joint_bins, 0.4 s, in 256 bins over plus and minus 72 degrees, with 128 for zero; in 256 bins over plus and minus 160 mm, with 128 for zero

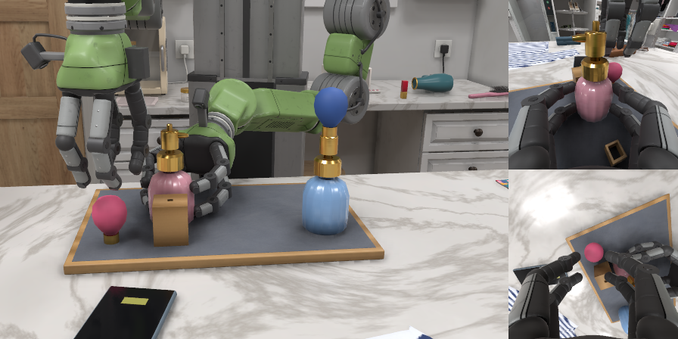R joints -15 38 50 19 129 137 -31, 633 -45 104, -2 1 -100, -99 10 2, 35, tips 18 -26 147, 18 25 147, -18 25 147, -18 -26 147. L joints -36 -24 26 99 -38 -46 153, 550 4 45, 96 -11 -26, -11 -99 0, 49, tips 18 33 146, 18 -32 146, -18 -32 146, -18 33 146. Torso joints 721. Base. Camera 1190 195 297, -94 -13 -31, -14 99 1

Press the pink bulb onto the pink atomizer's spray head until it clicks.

129 129 124 130 131 124 130 71 128 128 128 128 128 128 128 128 128 128 128 128 128 128 128 128 128 128 128 71 128 128 128 127 128 128 127 128 128 127 128 128 128 128 128 128
